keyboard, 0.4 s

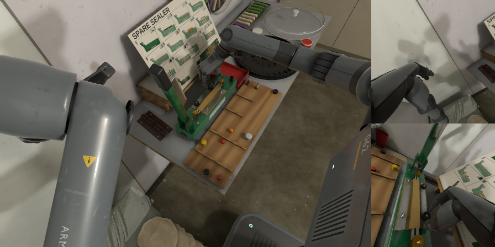R 52 720 692, -5 100 -3, -91 -6 -41, 16, tips 20 21 126, 25 63 125, 6 44 75, -13 40 66. L -243 348 210, 0 100 0, 85 0 -53, 96, tips 17 13 122, 29 -106 123, 6 -107 125, -18 -107 121. Base. Camera 1660, -6 83 56, 100 7 0

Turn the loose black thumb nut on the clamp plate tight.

R> s1 x8 thumb -3 7 -1 index 0 1 0
